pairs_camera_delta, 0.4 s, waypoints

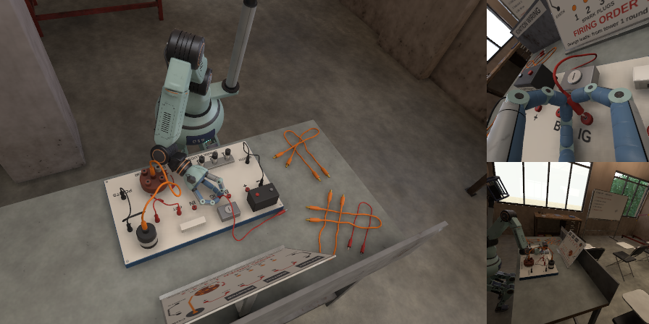R -76 124 1136, 78 63 3, -54 65 53, 7, tips 0 -10 131, 14 6 133, -8 2 131. Base. Camera 1047, 10 -61 -79

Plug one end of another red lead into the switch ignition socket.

position x=-7 y=-4 z=+1 rotation rx=+0.1 ry=+0.0 rz=+0.0 grip=-7 thumb thumb_x=+0 thumb_y=+2 thumb_z=-2 index index_x=-12 index_y=-6 index_z=-8 middle middle_x=+5 middle_y=+5 middle_z=-2 | base forward=+0 left=+0 turn_left=+0.0
